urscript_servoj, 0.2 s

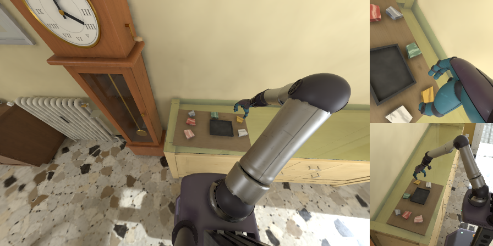R joints 36 41 10 90 31 35 -82, 570 -190 177, -9 -10 -99, 87 48 -12, 62, tips 15 9 124, 24 86 125, 6 85 125, -10 40 66, -22 39 59. Torso joints 847. Base. Camera 15 157 820, 58 3 -82, 5 -100 0
servoj([0.6281, 0.7222, 0.1824, 1.5630, 0.5385, 0.6133, -1.4361])
rq_move(91)
set_thumb([0.015, 0.009, 0.124])
set_index([0.024, 0.086, 0.125])
set_middle([0.006, 0.085, 0.125])
set_ring([-0.010, 0.040, 0.066])
set_little([-0.022, 0.039, 0.059])
set_torso([0.847])
set_base([0.000, 0.000, 0.0000])

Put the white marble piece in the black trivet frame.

servoj([0.8289, 0.8112, 0.3074, 1.6708, 0.6813, 0.4198, -1.6056])
rq_move(87)
set_thumb([0.015, 0.008, 0.124])
set_middle([0.006, 0.086, 0.125])
